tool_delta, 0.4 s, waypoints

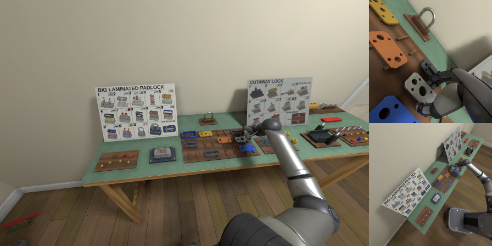R 335 523 485, 0 100 0, -11 0 99, 37, tips 12 15 104, 20 65 105, 5 65 105, -8 34 55. Base. Head -32 40. Camera 544, 0 64 77, 100 0 0

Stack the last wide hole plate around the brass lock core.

R502500488500500500484t502521495i499489498m500490497r500500497 B500500500 E501500
